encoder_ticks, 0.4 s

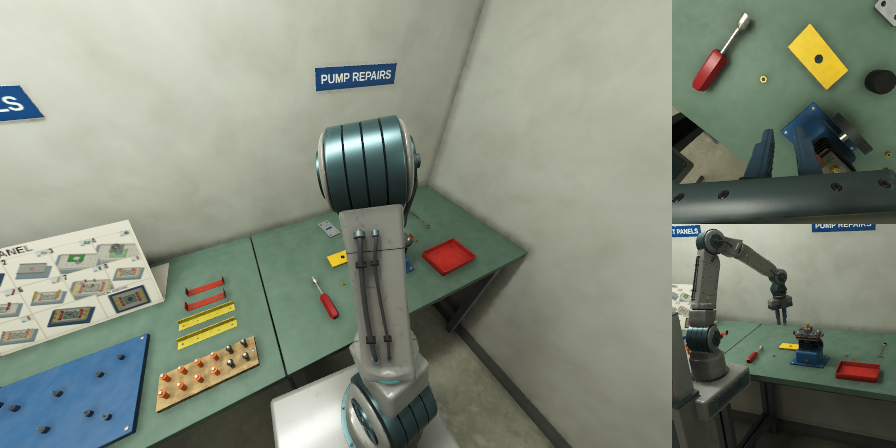R joints -12 18 -36 115 13 51 94, 464 -137 195, -1 -1 -100, 83 -56 0, 21. Torso joints 557. Base. Head -20 41. Camera 2 121 727, 71 -26 -66, -35 -94 0
1907,2254,1636,3355,2195,2633,3114,21,557,0,0,2048,1818,2514

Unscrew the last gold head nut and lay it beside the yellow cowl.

1951,2340,1537,3264,2284,2690,3426,21,557,0,0,2048,1818,2514
